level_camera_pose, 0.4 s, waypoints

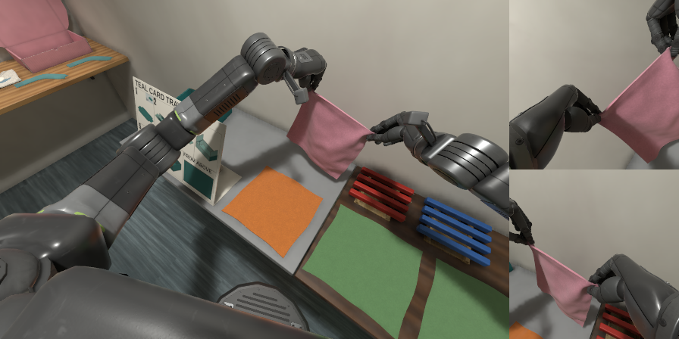R 308 376 401, -39 78 49, 51 -27 82, 0, tips 15 41 125, 22 51 126, 3 49 125, -13 47 122, -28 49 109. L 154 318 537, 23 86 45, -81 43 -39, 0, tips 17 -45 124, 22 -54 127, 3 -46 124, -13 -47 122, -28 -49 109. Base. Head 14 52. Camera 1443, 0 79 61, 100 0 0
R577594350461578549551473582000t500500500i500500500m500500500r500500500l500500500 L539580384523586545419543461000t500500500i500500500m500500500r500500500l500500500 B500500500 E500500

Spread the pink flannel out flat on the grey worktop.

R581591357470581551551468580000t505536481i497480490m502491495 L540583390517588544431543441000t503468481i496525488m502507496
